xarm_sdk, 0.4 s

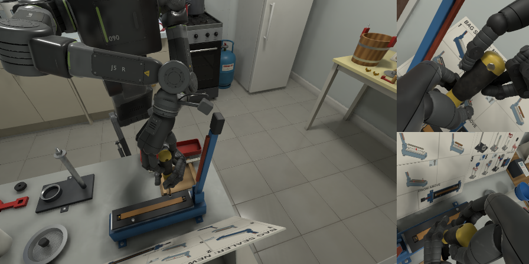R 543 -80 249, -4 13 -99, 32 -94 -13, 29, tips 16 24 124, 24 69 125, 6 67 125, -10 40 65, -21 39 58. L 558 -102 189, 64 -74 -18, -76 -66 0, 8, tips 15 -35 125, 23 -59 126, 6 -58 125, -10 -40 66, -21 -39 59. Base. Camera 877 -176 659, -63 38 -68, 52 85 -1
right.set_servo_cartesian([543.3, -79.8, 248.8, -172.5, -0.4, 18.5])
right.set_gripper_position(256)
right.move_thumb(15.8, 24.0, 124.2)
right.move_index(23.7, 68.7, 125.1)
right.move_middle(6.4, 67.1, 124.9)
right.move_ring(-9.8, 40.0, 64.9)
right.move_little(-21.4, 39.0, 58.2)
left.set_servo_cartesian([557.9, -102.0, 188.7, 179.5, -79.9, -48.6])
left.set_gripper_position(72)
left.move_thumb(15.0, -35.1, 124.8)
left.move_index(23.5, -58.6, 125.5)
left.move_middle(6.4, -57.8, 125.4)
left.move_ring(-9.8, -40.0, 65.8)
left.move_little(-21.5, -39.2, 59.3)
base.move(0.0, 0.0, 0.0)

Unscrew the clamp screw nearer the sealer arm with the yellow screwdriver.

right.set_servo_cartesian([543.2, -82.5, 247.8, -170.9, 1.0, 74.5])
right.set_gripper_position(116)
right.move_thumb(15.7, 36.9, 121.5)
right.move_index(22.5, 61.7, 124.1)
right.move_middle(6.4, 60.2, 122.9)
right.move_ring(-9.7, 39.9, 60.7)
right.move_little(-20.8, 39.2, 54.3)
left.set_servo_cartesian([558.2, -102.5, 189.8, 179.2, -80.0, -48.2])
left.move_thumb(15.3, -34.7, 124.4)
left.move_index(23.4, -57.9, 125.8)
left.move_middle(6.5, -58.0, 125.5)
left.move_ring(-10.1, -40.1, 66.4)
left.move_little(-21.2, -39.0, 59.8)
